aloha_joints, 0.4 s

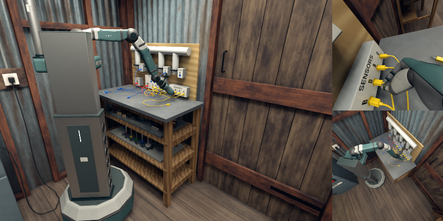R joints 67 80 76 -19 103, 359 -632 908, 79 -37 -48, -60 -57 -56, 0, tips 14 39 124, 17 55 126, 7 45 63. Torso joints 859. Base. Camera -1178 -461 1325, 93 -7 -35, -7 -100 1
[1.170, 1.389, 1.322, -0.336, 1.792, 0.00, 0.014, 0.039, 0.124, 0.017, 0.055, 0.126, 0.007, 0.045, 0.063, 0.859, 0.000, 0.000, 0.000]

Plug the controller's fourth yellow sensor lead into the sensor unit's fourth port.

[1.175, 1.375, 1.341, -0.343, 1.790, 0.21, 0.015, 0.022, 0.124, 0.015, 0.073, 0.126, 0.006, 0.044, 0.072, 0.859, 0.000, 0.000, 0.002]
